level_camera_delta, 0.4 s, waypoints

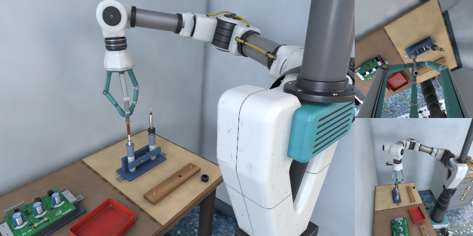R -162 328 703, 4 100 1, 99 -3 -16, 8, tips 0 -7 199, 11 7 199, -8 5 199. Base. Camera 564, 0 44 90, 100 -1 0

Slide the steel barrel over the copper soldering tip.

R501512500500500500492t500505498i488495495m511497496 B500500500
